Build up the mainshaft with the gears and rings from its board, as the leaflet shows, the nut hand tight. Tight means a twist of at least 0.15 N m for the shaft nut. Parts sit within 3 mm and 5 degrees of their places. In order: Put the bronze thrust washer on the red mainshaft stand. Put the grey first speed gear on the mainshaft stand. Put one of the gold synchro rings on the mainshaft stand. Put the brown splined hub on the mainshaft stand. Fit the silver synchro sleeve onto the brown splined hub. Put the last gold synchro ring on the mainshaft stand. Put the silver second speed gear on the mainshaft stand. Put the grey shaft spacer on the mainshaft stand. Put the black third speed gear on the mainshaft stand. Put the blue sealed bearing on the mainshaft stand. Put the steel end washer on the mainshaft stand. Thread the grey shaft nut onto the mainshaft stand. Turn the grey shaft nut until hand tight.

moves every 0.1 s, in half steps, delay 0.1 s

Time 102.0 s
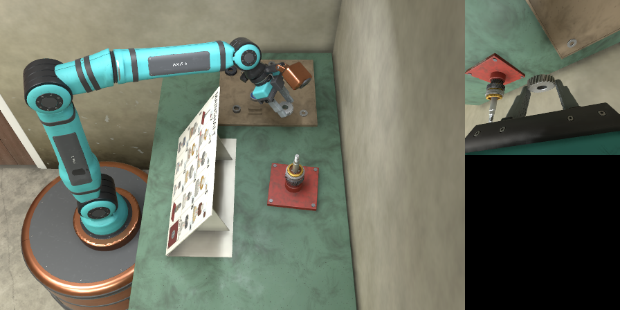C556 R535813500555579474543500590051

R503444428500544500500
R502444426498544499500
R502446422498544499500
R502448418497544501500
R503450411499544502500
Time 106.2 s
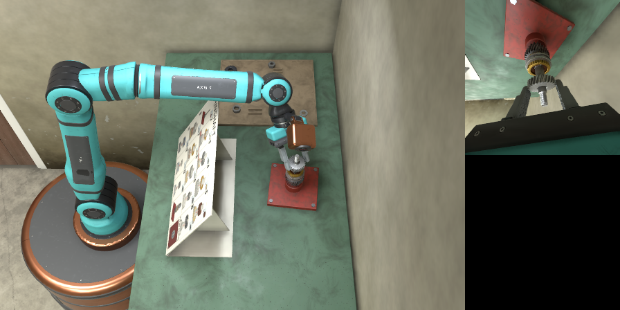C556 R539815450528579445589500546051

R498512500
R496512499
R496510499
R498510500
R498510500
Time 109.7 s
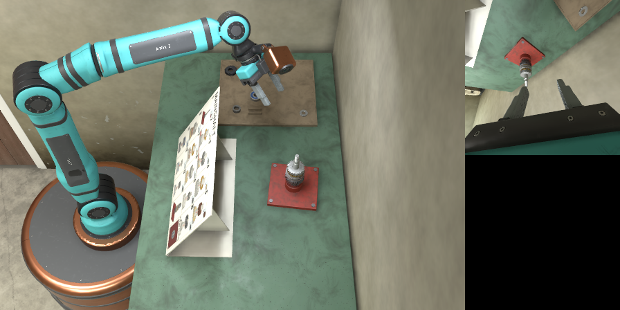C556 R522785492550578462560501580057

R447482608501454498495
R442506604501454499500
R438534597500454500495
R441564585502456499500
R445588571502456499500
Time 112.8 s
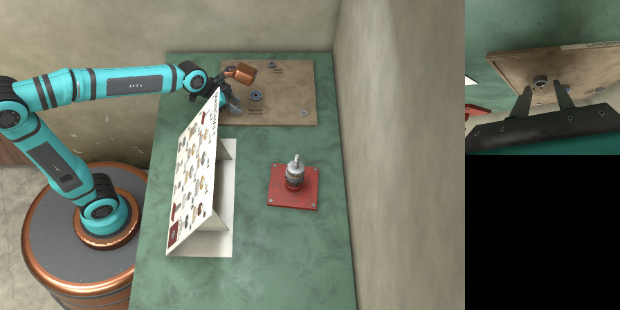C556 R496844529562578510484500599043

R498502498
hold
hold
hold
R498498500500500500460
R498498500500500500460
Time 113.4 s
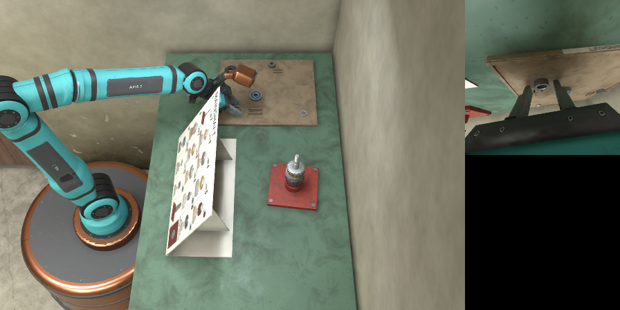C556 R496846529562578510484500599043

R498498500500500500460
R498496500500500500490
R498496498500500500490
R498494498500500500490
R500490498
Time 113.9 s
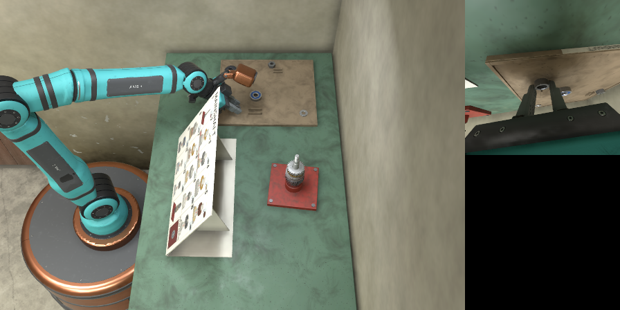C556 R496845529562578510484500599027

R500480500
R498468500
R498458500
R498458498
R498466498
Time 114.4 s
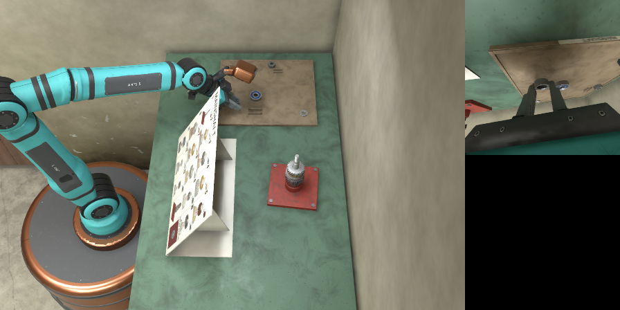C556 R496840529562578510484500599027

R498478498
hold
hold
hold
R501484504
R504466509500504498500
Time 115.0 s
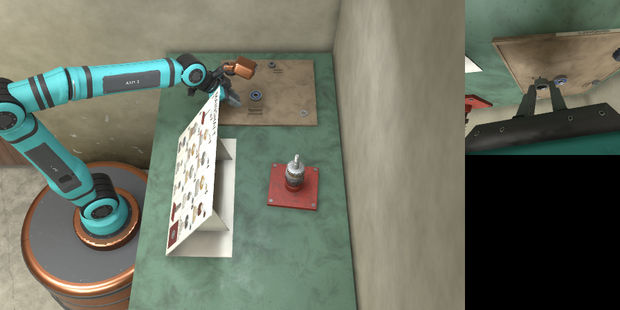C556 R496837529562578510484500599027

R511436514500508500500
R517412517500514500500
R529388511500520500500
R538376498500524498500
R547374474500528498500
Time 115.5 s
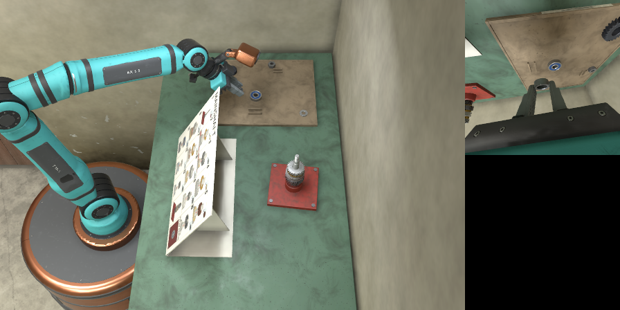C556 R499823531562578505492500600027

R552382449500530500500
R555402422500532500500
R558420402499534498500
R558438386499536498500
R558454376497536499500
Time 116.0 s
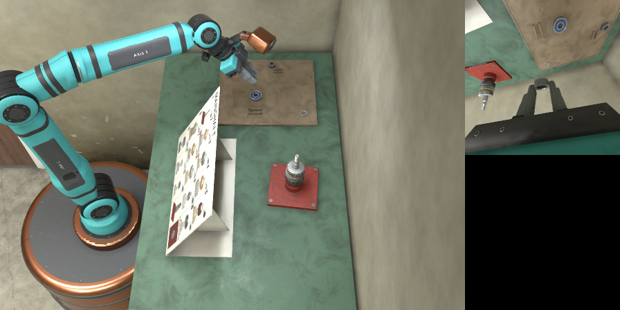C556 R511799520562578492514499599027

R555468368497536499500
R552480365497536499500
R549488364499534498500
R548494364499532498500
R548496363499528499500
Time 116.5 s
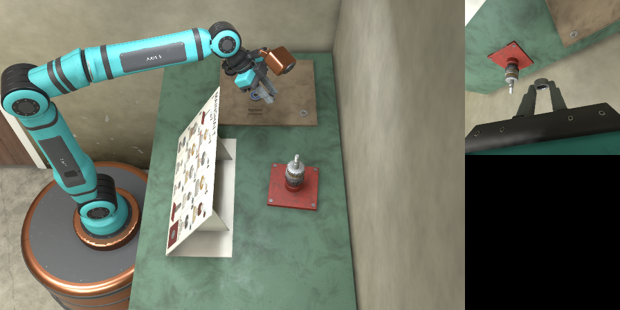C556 R524792492557578475540499592027

R547498364497526500500
R548498368497520500500
R545502373497516500500
R539512390
R532526411
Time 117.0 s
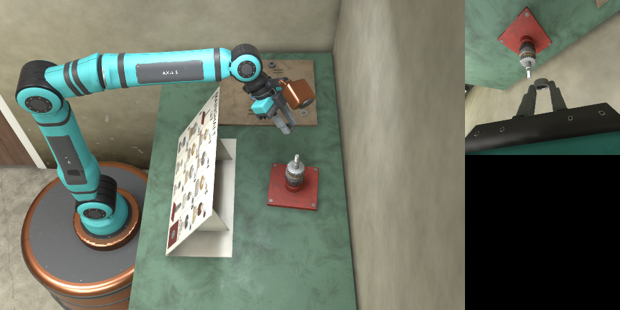C556 R535792463552578465556500583027

R520544443
R511556468
R502556487
R498546496
R498534499
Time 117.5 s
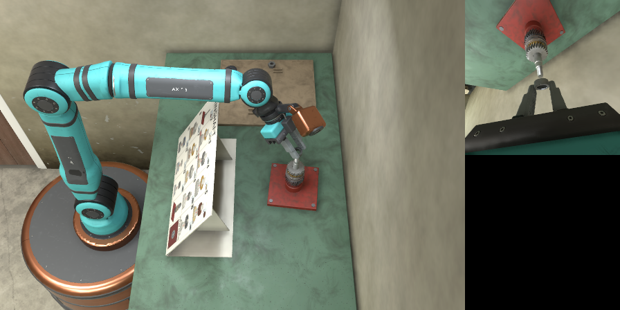C556 R539801450551578464557500582027

R497520500
R497510500
hold
hold
hold
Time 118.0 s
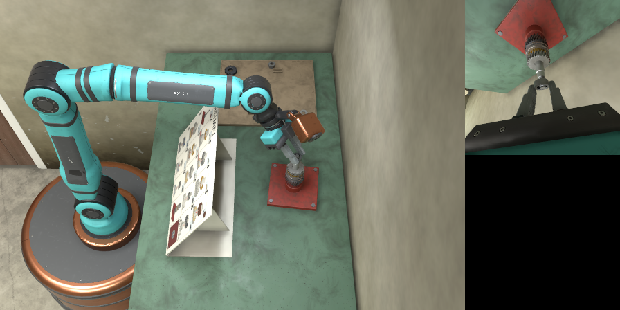C556 R539807450551578464557500582027

hold
hold
R499498502
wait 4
R497500500
R497502500
R497506500
R497510500
R497512500
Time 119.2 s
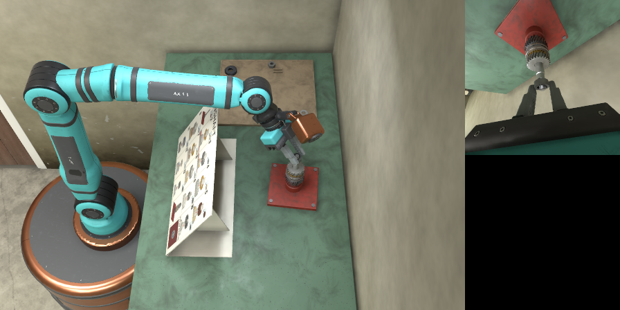C556 R539808450551578464557500582027

R497512500
R499512502
R499512502
R497512500
R498510499
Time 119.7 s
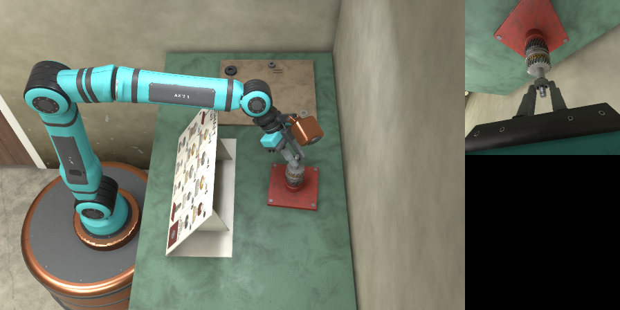C556 R539811450551578464557500582027

R498510499
R498512499
R497512500
R497512500
R497510500
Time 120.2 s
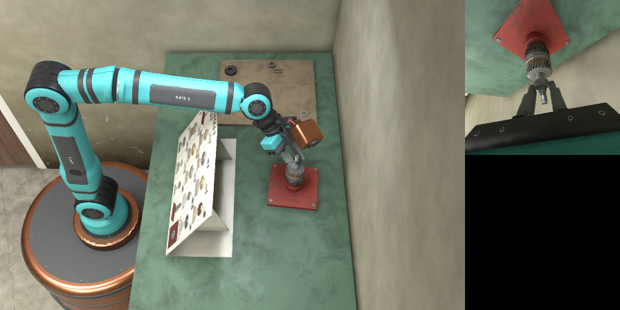C556 R539814450551578464557500582027

R498512499
R497512500
R497512500
R497508500
R498506499
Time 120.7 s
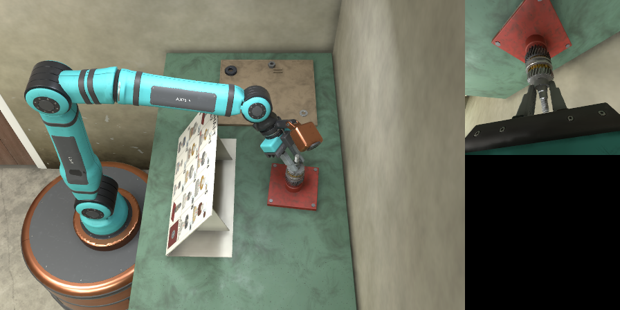C556 R539817450552578464557500582027

hold
hold
R497500500500500500515
hold
hold
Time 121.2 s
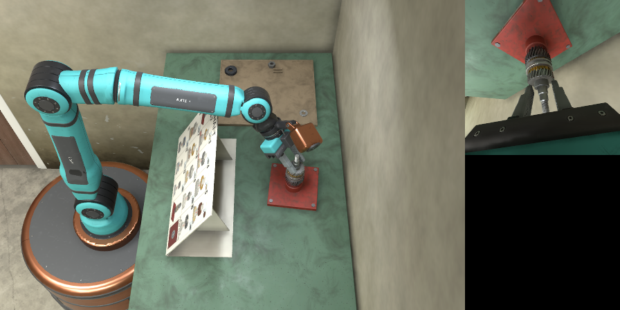C556 R539818450552578464557500582042

hold
R497496500
R491488506
R481476513
R462458525
R451442536
R448424548500494500500
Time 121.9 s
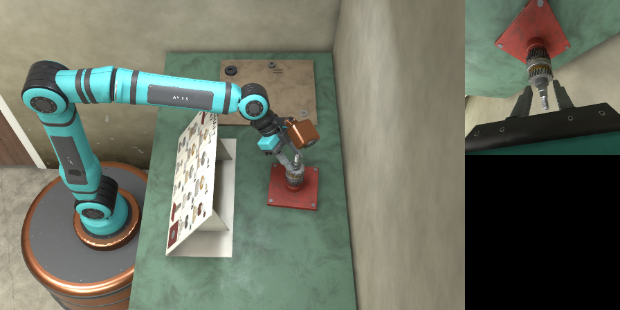C556 R537815452552578464557500582042

R452412559500486500500
R458402571500480500500
R460396581501474498500
R462400590501470498500
R459404597501466499500
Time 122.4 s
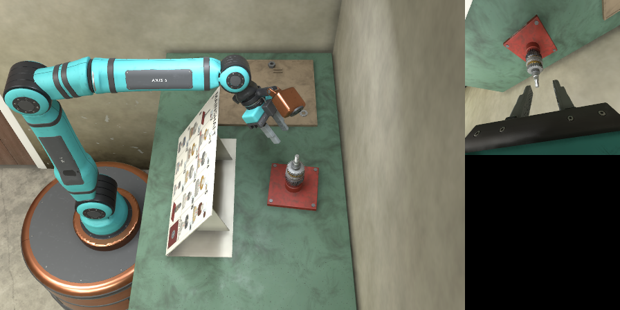C556 R527796466555578469548500588042

R457416606500464500500
R454428616500462500503
R452446625502460499500
R450464628500458497504
R450486632501458497500
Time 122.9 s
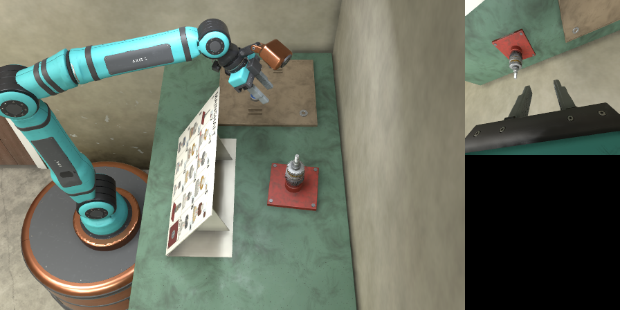C556 R518779490562577485523501597045

R451506633502456499504
R452528632502456499500
R453544629502456499504
R455560624502456499500
R457572621502456499500
